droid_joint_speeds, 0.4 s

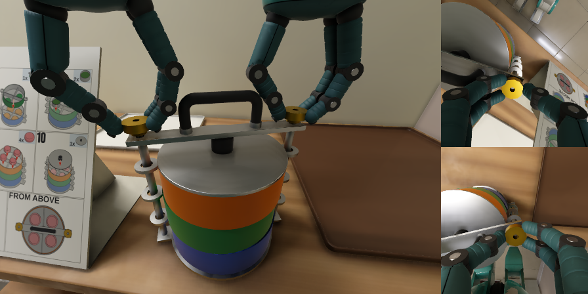R joints 105 52 -84 110 101 -83 168, 403 -92 195, 0 -5 -100, 2 -100 5, 18, tips 0 -18 145, 12 17 146, -12 16 147. L joints 105 56 -84 120 -80 77 -159, 370 86 196, 2 -4 -100, -45 89 -5, 19, tips 0 18 145, 12 -18 146, -12 -19 146. Torso joints 480. Base. Head -1 30. Camera 198 -1 260, 87 -1 -50, -1 -100 0

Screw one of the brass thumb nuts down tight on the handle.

[0.00, 0.00, 0.00, 0.00, 0.00, 0.00, 0.00, 0.97, 0.000, 0.000, 0.000, 0.000, 0.000, 0.000, 0.000, 0.000, 0.000, 0.09, 0.02, -0.06, -0.02, 0.09, -0.05, 0.75, 0.83, 0.000, 0.028, 0.010, 0.000, -0.021, 0.005, 0.000, -0.023, 0.006, 0.001, 0.000, 0.000, 0.000, 0.00, 0.00]
